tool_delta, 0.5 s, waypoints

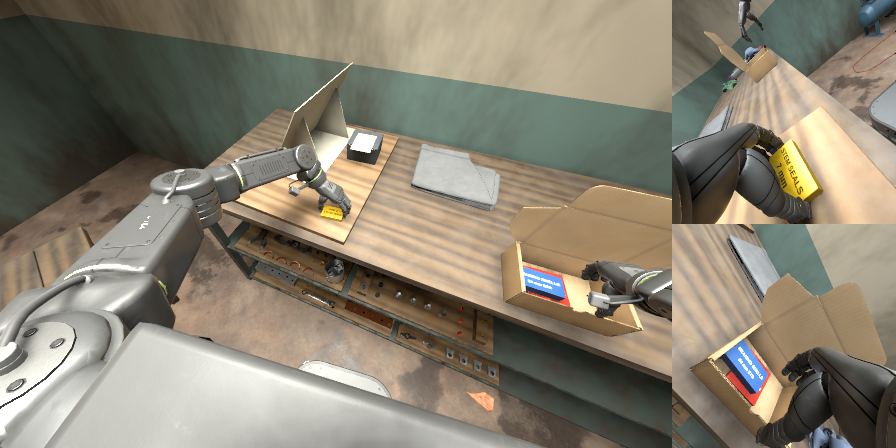R 509 435 158, 28 96 -11, 36 0 93, 66, tips 12 0 104, 17 79 105, 3 79 105, -11 79 103, -23 80 90. L -11 556 471, 0 100 0, -97 0 26, 65, tips 13 -1 105, 18 -78 105, 3 -79 105, -11 -77 102, -23 -72 93. Base. Head 15 53. Camera 1388, 0 80 61, 100 0 0

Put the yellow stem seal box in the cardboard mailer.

R500500500500500500501t500500500i500500500m500500500r500500500l500500500 L501500382500500500485t500475498i499512501m500507500r501503500l499498499 B500500500
